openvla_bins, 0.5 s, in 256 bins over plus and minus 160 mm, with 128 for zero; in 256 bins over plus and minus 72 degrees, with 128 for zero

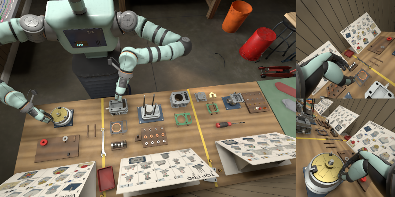R -564 112 896, 23 31 92, 61 69 -38, 6, tips 13 26 105, 13 53 105, 6 37 62. L -150 -16 767, -30 41 86, 3 -90 44, 30, tips 13 -18 105, 18 -61 105, 4 -60 105. Base. Camera 965, 5 -44 -89

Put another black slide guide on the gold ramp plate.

128 128 128 128 128 128 0 130 141 122 130 118 123 128 128 125 128 128 128 128 128 128 94 128 128 128 128 128 128 128 128 128 128 128 128
